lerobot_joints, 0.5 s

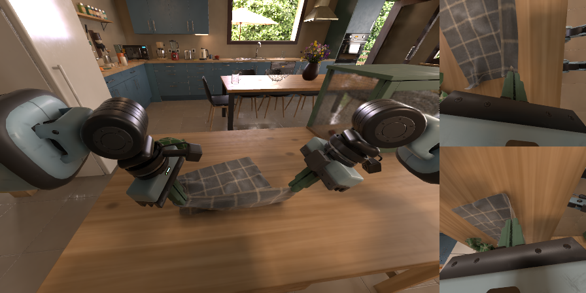R joints 121 69 -72 124 102 -79 -36, 455 -241 916, 16 39 -91, -99 1 -17, 2. L joints 136 32 -89 114 100 -77 153, 459 50 916, 8 -26 -96, -93 32 -16, 2. Torso joints 298. Base. Head -8 35. Camera 234 -12 1216, 81 -11 -57, -14 -99 0
{"right_j1.pos": 120.6, "right_j2.pos": 68.7, "right_j3.pos": -72.0, "right_j4.pos": 123.8, "right_j5.pos": 102.4, "right_j6.pos": -78.7, "right_j7.pos": -35.7, "right_grip.pos": 2, "left_j1.pos": 136.3, "left_j2.pos": 32.1, "left_j3.pos": -89.0, "left_j4.pos": 114.1, "left_j5.pos": 100.0, "left_j6.pos": -77.2, "left_j7.pos": 152.9, "left_grip.pos": 2, "t1.pos": 297.7, "forward.pos": 0.0, "left.pos": 0.0, "turn_left.pos": 0.0, "pan.pos": -8.1, "tilt.pos": 34.9}

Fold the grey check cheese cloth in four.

{"right_j1.pos": 114.8, "right_j2.pos": 74.2, "right_j3.pos": -73.8, "right_j4.pos": 132.8, "right_j5.pos": 99.4, "right_j6.pos": -74.2, "right_j7.pos": -33.0, "right_grip.pos": 5, "left_j1.pos": 132.4, "left_j2.pos": 32.5, "left_j3.pos": -91.5, "left_j4.pos": 122.1, "left_j5.pos": 96.5, "left_j6.pos": -75.4, "left_j7.pos": 157.6, "left_grip.pos": 0, "t1.pos": 297.7, "forward.pos": 0.1, "left.pos": -0.2, "turn_left.pos": 0.0, "pan.pos": -8.0, "tilt.pos": 35.1}
